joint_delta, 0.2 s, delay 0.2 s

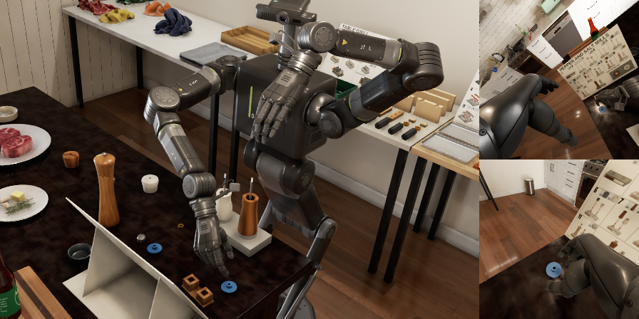R joints 89 -2 -112 73 78 -24 66, 463 229 77, -26 42 -87, 85 52 0, 33, tips 15 13 124, 15 80 125, 7 43 75, -10 40 66, -22 39 60. L joints -4 136 36 100 121 -72 35, 399 280 490, 0 0 -100, -100 0 0, 96, tips 15 12 123, 21 -106 124, 4 -106 125, -13 -107 122, -28 -104 102. Torso joints 381. Base. Camera 1270 932 1056, -65 -56 -52, -68 73 7

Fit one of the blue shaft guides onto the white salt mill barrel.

R440495536458474488454500t500500500i500500500m500500500r500500500l500500500 L500499499503499502501500 T502 B500500500
